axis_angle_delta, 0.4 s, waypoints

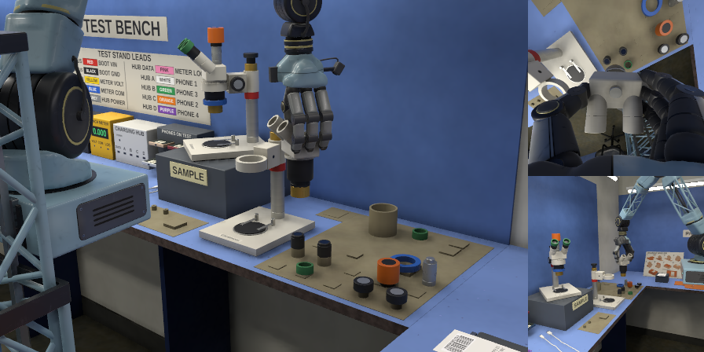R 591 -153 292, 1 -2 -100, -61 -80 1, 78, tips 0 -52 176, 30 48 178, 0 49 178, -30 50 178. Base. Camera -526 -855 599, 78 56 -29, 58 -82 -2

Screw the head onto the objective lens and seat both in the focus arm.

position: 2.2 8.9 6.0; rotation: 0.01 0.00 1.00 19.4; gripper: 6.4; thumb: 0.0 3.0 -0.5; index: 0.0 -1.5 -0.2; middle: 0.0 -1.6 -0.2; ring: 0.0 -1.8 -0.2
base: 0.0 0.0 0.0
